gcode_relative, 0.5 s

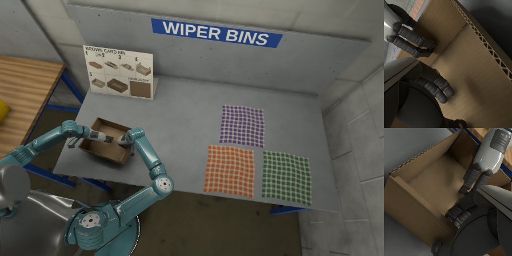R 487 -149 861, -2 -11 -99, 12 99 -11, 27, tips 15 28 123, 21 69 124, 4 71 125. L 506 13 839, 24 5 -97, -12 99 2, 39, tips 15 -20 124, 21 -75 125, 4 -74 125. Base. Camera 140 -542 1978, 44 5 -90, 21 -98 5

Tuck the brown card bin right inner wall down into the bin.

T1 G91 G1 X0.0 Y0.0 Z0.0 A0.0 B0.0 C0.0 S8.7
T1 M100 (thumb) 0.1 4.0 -0.8
T1 M100 (index) 0.0 -4.0 0.3
T1 M100 (middle) 0.0 -2.1 0.2
T2 G91 G1 X0.4 Y-0.5 Z-1.4 A0.0 B0.0 C0.0 S41.5
T2 M100 (index) 1.0 0.5 0.4
